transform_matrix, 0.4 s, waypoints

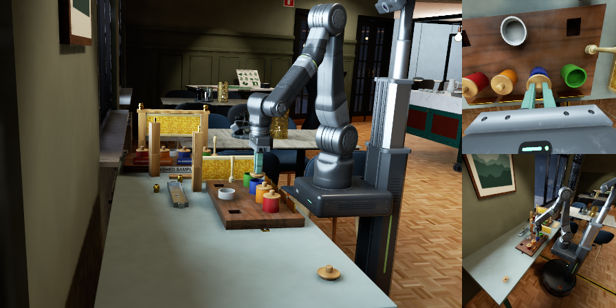R 385 87 114, 0 0 -100, -2 -100 0, 14. Base. Camera 820 1559 503, -22 -95 -22, -98 21 4
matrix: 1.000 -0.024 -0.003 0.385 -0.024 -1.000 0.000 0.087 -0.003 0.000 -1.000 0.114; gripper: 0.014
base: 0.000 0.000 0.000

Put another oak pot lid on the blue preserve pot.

matrix: 1.000 -0.025 -0.002 0.385 -0.025 -1.000 -0.002 0.088 -0.002 0.002 -1.000 0.110; gripper: 0.007
